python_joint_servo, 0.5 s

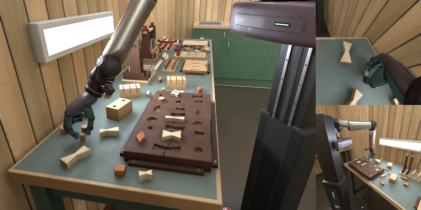R joints 58 90 34 77 9 -7 -73, 563 -243 28, 0 0 -100, 100 0 0, 21, tips 15 29 125, 24 66 125, 6 65 125, -10 40 66, -22 39 59. Torso joints 956. Base. Camera 583 432 429, -36 -83 -43, -92 40 -1
arm.servo_j([1.004, 1.574, 0.587, 1.351, 0.158, -0.114, -1.268])
arm.gripper.move(0.021)
arm.move_thumb(0.015, 0.029, 0.125)
arm.move_index(0.024, 0.066, 0.125)
arm.move_middle(0.006, 0.065, 0.125)
arm.move_ring(-0.010, 0.040, 0.066)
arm.move_little(-0.022, 0.039, 0.059)
torso.move(0.956)
base.move(0.000, 0.000, 0.000)

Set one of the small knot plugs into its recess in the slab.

arm.servo_j([1.006, 1.591, 0.590, 1.337, 0.150, -0.115, -1.271])
arm.gripper.move(0.012)
arm.move_thumb(0.015, 0.034, 0.124)
arm.move_index(0.024, 0.061, 0.125)
arm.move_middle(0.006, 0.060, 0.125)
arm.move_ring(-0.011, 0.040, 0.066)
arm.move_little(-0.021, 0.039, 0.059)
